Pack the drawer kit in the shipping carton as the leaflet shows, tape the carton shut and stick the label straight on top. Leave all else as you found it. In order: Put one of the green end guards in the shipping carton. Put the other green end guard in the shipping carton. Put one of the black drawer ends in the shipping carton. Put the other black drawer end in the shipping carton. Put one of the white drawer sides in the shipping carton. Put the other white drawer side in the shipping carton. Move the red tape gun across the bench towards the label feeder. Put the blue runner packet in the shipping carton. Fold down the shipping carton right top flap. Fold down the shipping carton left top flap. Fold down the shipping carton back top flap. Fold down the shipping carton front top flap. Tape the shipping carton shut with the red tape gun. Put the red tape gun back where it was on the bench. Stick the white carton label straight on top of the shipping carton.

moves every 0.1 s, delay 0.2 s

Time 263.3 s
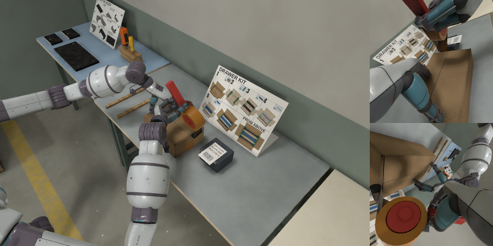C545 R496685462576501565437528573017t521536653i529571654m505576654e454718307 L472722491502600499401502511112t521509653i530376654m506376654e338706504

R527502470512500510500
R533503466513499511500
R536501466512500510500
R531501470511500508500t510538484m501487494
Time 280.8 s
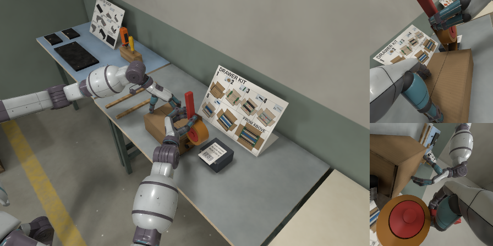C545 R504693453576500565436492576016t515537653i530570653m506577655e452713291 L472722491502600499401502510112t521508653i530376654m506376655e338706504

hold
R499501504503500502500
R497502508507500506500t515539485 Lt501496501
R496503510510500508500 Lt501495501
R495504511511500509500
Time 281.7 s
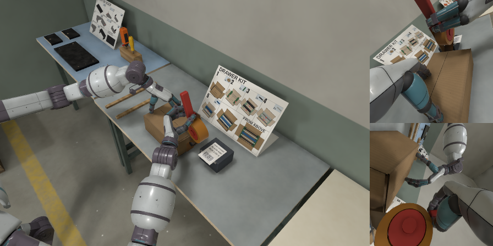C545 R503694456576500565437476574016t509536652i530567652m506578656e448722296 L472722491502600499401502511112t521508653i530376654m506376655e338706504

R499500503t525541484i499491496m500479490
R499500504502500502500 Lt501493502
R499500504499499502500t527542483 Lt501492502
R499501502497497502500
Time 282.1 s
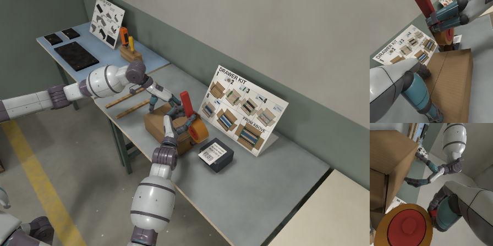C545 R503694456576500564437476574016t510536652i529567652m506578656e448723296 L472722491502600499401502511112t521508653i530376654m506375654e338706504

R500500501495496502500t528542483 Lt501492502
R501501500494496503500 Lm500500501
R500501501494497503500t528542483 Lt501492502
R500501500494497503500
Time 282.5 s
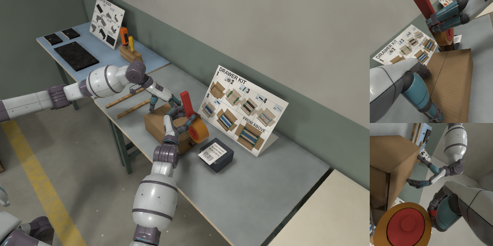C545 R503694456575505566435482574017t512536653i529567652m506578655e451716294 L472722491502600499401502511112t521507654i530376654m506375654e338706504

R500501501 Lm499501501
hold
Lt501494501
Lt501494501
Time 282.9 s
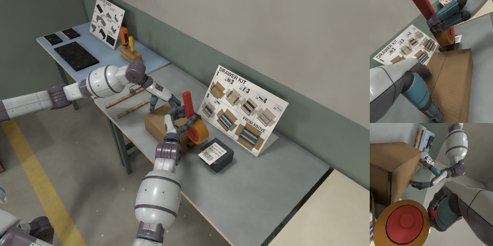C545 R503694456573511568433487573017t514535653i529568652m505577655e456704291 L472722491502600499401502511111t522507654i530376654m506375655e338706504

hold
R497497505500500501500 Lt501494501
R494491509496500499500
R491485512494500497500
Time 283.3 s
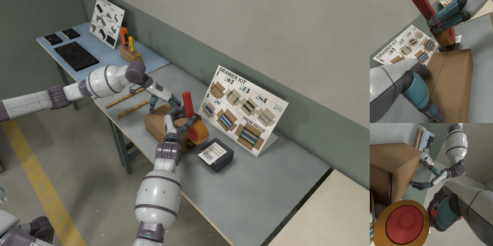C545 R503695456573511568433487573017t514535653i529568652m505577655e457703291 L472722491502600499401502511111t521507653i530376654m506375655e338706504

R490482514494500496500
R491486512496500498500 Lt501494501
R495492507498500500500
hold
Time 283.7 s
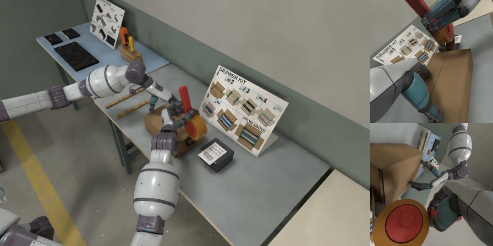C545 R500689459574513566433499574017t516535653i529568653m505577655e458703295 L472722491502600499401502511112t521507653i530376654m506376655e338706504

Lt501493502
R499501503 Lm500501500
Lt501492502
R497500507500500500500i500490496m501480490
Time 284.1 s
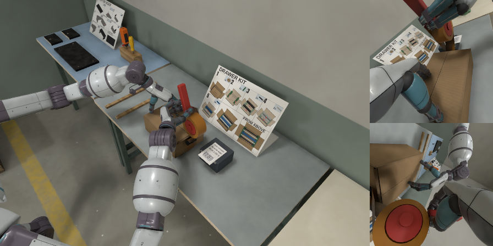C545 R499688460574514566433502574017t516535653i529568653m505577655e459702297 L472722491502600499401502511112t521507653i530376654m506376655e338706504

R494498510498500499500
R492496512497499498500
R492495512496500497500
R493495512496500497500 Lt501493501
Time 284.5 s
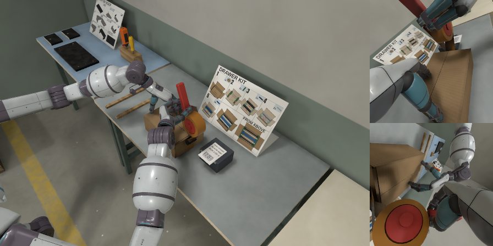C545 R498688462574514566433506574017t516535653i530568653m505577655e459702299 L472722491502600499401502511111t522507654i530376654m506375654e338706504

R492497512496500498500
R493497511497500498500
R493498510497500497500
R493498510497500497500 Lm499502501
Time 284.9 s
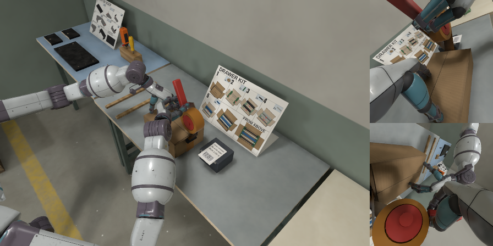C545 R496686465575515565434517573017t517535653i530568653m505577655e461700304 L472722491502600499401502511112t522508653i530376654m506375654e338706504

R492498510496500497500 Lt501492502
R492499510496500498500
R493500510496500498500 Lt501491502
R494501509496500498500
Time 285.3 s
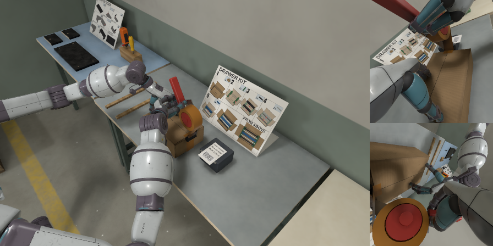C545 R493685468576514564435526571017t517535653i530569653m505577655e462698308 L472722491502600499401502511111t521507653i530376654m506375654e338706504

R494502509496500497500
R496503508496500497500
R496503507496500497500 Lm500503501
R496504507496500498500
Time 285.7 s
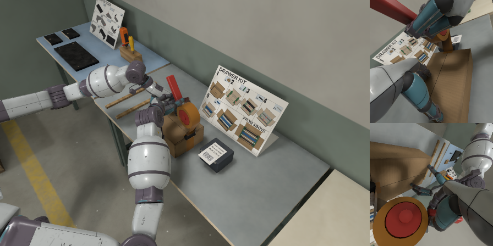C545 R491684471577514562437536569017t518536653i530570653m505577655e464696313 L472722491502600499401502511111t521507654i530376654m506375654e338706504

R496504507496499498500
R497504507495500497500
R496504507495500497500
R495504507496500497500
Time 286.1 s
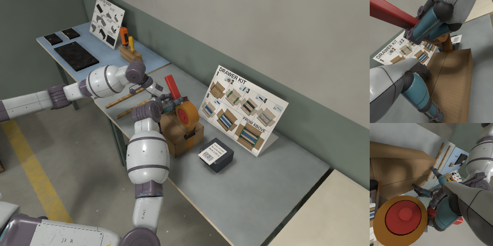C545 R490685472577514562439544566017t520536653i530570653m504577655e465694316 L472722491502600499401502511111t522507654i530376654m506375655e338706504

R495503508498500499500
R493503510501500502500
R492503512504500505500 Lm500504501
R495504509505500505500
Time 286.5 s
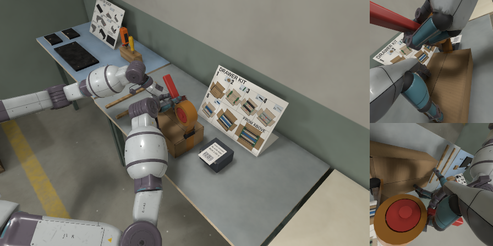C545 R488685475578514560442551563017t521536653i530571653m504576655e465692320 L472722491502600499401502511111t522507654i530376654m506375655e338706504

hold
hold
hold
L495499510t501495501i500497500m499501501
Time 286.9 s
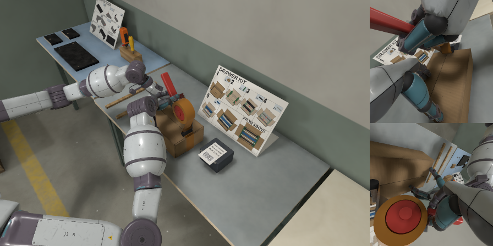C545 R485685477578514561441548565017t520536653i530571653m504577655e465694323 L472722491502600499401502511111t522506654i530376654m506375655e338706504

R501506503 L488488519500499499500t501498501i500496500m499497501
R495505509501499502500 L479480534500495496500t500501499i500496499m499496500
R488505516 L473477542501492494500t499508498m500495499
R483504521502499501500m502479489 L469479548502490493500t499509498m501497499e460496519
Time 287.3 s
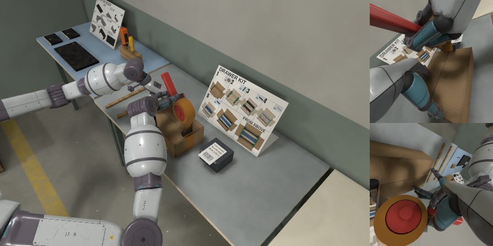C545 R486685478578514561441548565017t520536653i530571653m504577655e465694323 L469719496502600499401502510111t522504655i530371654m505374656e336705506

R482505523 L469480549502490492500t499508498
R482506523501499502500 L469481549502490492500
R482506523 L469482548502490493500
R481507524500500501500 L468483547502489493500
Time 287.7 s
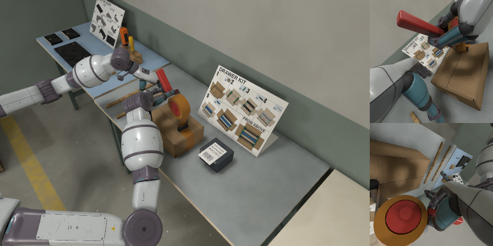C545 R479685486577513562440548564017t520536653i530571653m504577655e464695330 L457711515513599503401513496119t521513652i530376655m506370655e322704513

R480508524 L467483546502489493500
R480508524499500500500 L464484545502490493500
R481509524499500500500 L462485544502491493500e457497507
R480509524498500499500 L459485540502491493500e454496506
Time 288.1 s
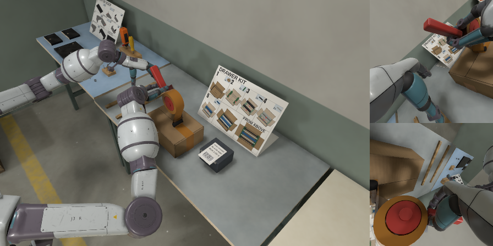C545 R472686495577513562441550563017t520536653i530571653m504577655e463697341 L445704534522597508404523482119t521513652i530376655m506370655e307704517

R480510524498500499500 L456486538502491493500e453496505
R480509523498500499500 L454487536502491494500
R481510523498500500500 L453488535501492494500
R481509524498500499500 L453487533501492494500
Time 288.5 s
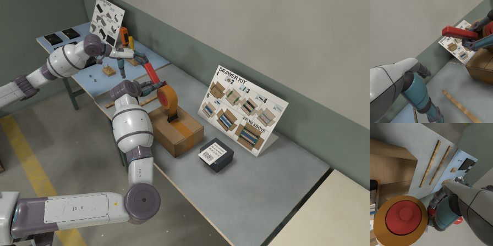C545 R464688505578513562443556560017t520536653i530571653m504577655e461696353 L429697551530594513410533471119t521513652i530376655m506370655e289703520

R481510524497500499500 L452488533502492494500
R481511523497500498500 L452488533502492495500
R481512523496500498500 L452488533502492495500
R481513523496500497500 L452488533501492494500
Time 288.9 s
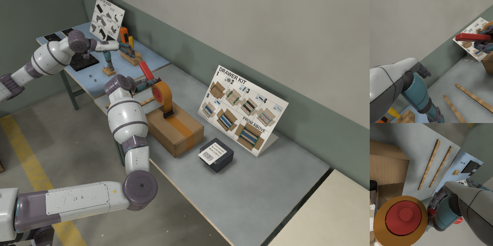C545 R457691514578513561445562557017t519536653i530570653m504577655e458695364 L410692565536591519417541462119t521514652i530376655m506370655e270701520

R481512523496500497500 L454489532501492494500e456484493
R481513522496500497500 L460490528501493495500
R482513522495501497500 L470492521501494496500
R483513520495501497500 L484497512
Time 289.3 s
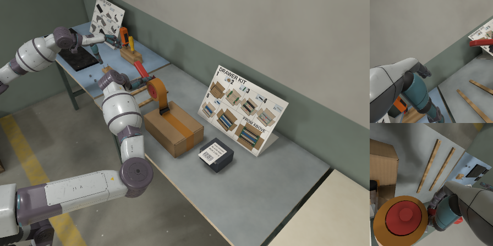C545 R450694522579513560449569552017t520536653i530570653m504577655e453693376 L394688577540588524424547455119t521514652i530376655m506370655e252696518

R486512518495500497500 L495499505
R489511514495500497500
R490511512495500497500
R490509511496500497500
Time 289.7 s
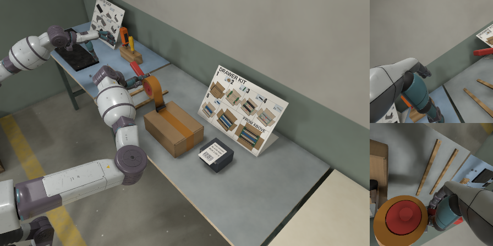C545 R443699531580512558456578544017t520536653i530571653m504577655e448690387 L385686583542587527429550451119t521514652i530376655m506370655e244693516

R490508511495500497500
R493505508493500495500
R496504505490500492500
R498504503488500490500
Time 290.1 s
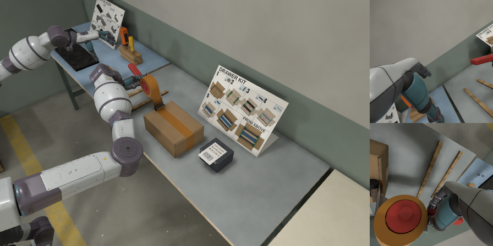C545 R440702535581512557462585537017t521536653i530571653m504577655e444688394 L386685583542587527429550451119t521514652i530376655m506370655e244693516

R499503502487500489500
R498504502486500489500i498485494
R498503502486500489500
R498503503488500491500
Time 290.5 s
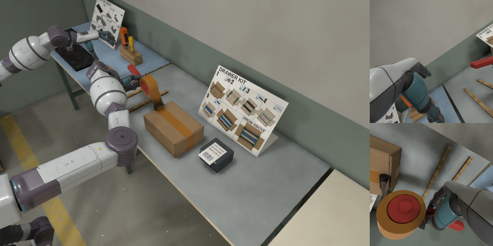C545 R439703536583510555476595519016t526537653i530573654m504574654e439681402 L386686583542587527428550451119t521514652i530376655m506370655e244693516

R499502502492500493500t510539483i500482494
R499502501496500497500t507538484
hold
Rt505537484
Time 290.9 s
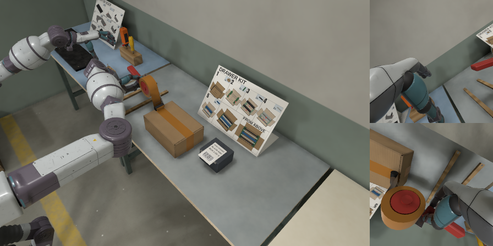C545 R438704537584508554489599503014t531539653i528575654m504572653e435676408 L386686583542587527429550451119t521514652i530376655m506370655e244693516

hold
Rt503537484i501480493
hold
R500500500501500500500t502537485
L499500501
Rt501536485
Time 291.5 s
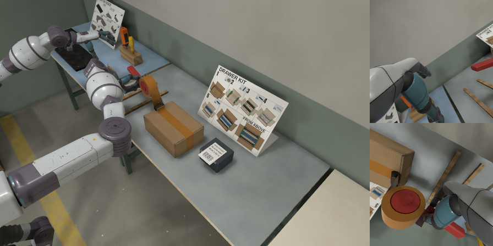C545 R438704537584508554489599503014t530539653i528575655m504572653e434676409 L386686583542587527429550451119t521514652i530376655m506370655e244693516

hold
Rt500536485
Rt499536485
hold
Rt498536485m503484492
hold
Rt497536484
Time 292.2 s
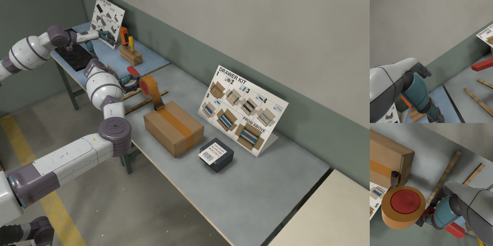C545 R438704537584508554489599503014t529539653i528575655m504572653e434676409 L385686583542587527428550451119t521514652i530376655m506370655e244693516

R500499500
Rt495536484
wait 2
Rt494536484i501479492
hold
Rt493536484
hold
Rt491536484
